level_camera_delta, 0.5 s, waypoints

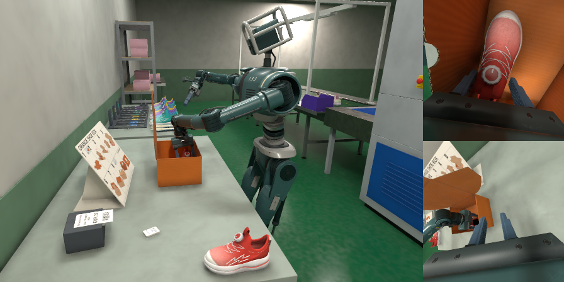R -153 279 1645, -46 77 -45, -18 41 89, 30. L -130 523 1362, 17 99 2, -97 17 -19, 70. Base. Camera 587, 0 30 95, 100 -1 0

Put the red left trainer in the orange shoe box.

L495470500 B500500500
